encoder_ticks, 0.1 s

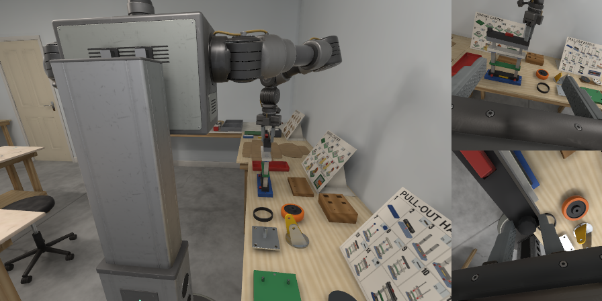R joints 100 53 -116 114 -71 -2 -10, 454 -372 1076, 0 0 -100, -37 -93 0, 34. L joints 83 48 -119 111 12 25 -113, 469 72 1182, 0 -99 -15, -100 0 0, 110. Torso joints 922. Base. Camera -523 -279 1353, 94 11 -33, 11 -99 -2
3186,2656,730,3343,1238,2030,1937,34,2993,2589,698,3314,2187,2332,767,110,922,0,0,2048

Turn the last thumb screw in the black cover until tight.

3201,2658,738,3353,1224,2042,1968,34,2993,2590,698,3315,2187,2332,766,110,922,0,0,2048
